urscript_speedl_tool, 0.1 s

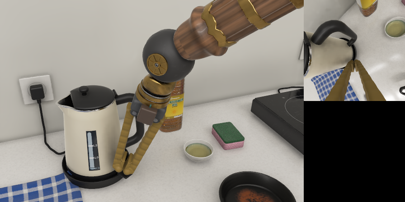R -64 509 578, -30 94 17, 94 32 -10, 0. Camera 582, 0 50 87, 100 0 0

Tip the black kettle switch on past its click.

speedl(in_tool([0.000, 0.016, 0.029, 0.00, 0.00, 0.00]), a=5)
rq_move(255)
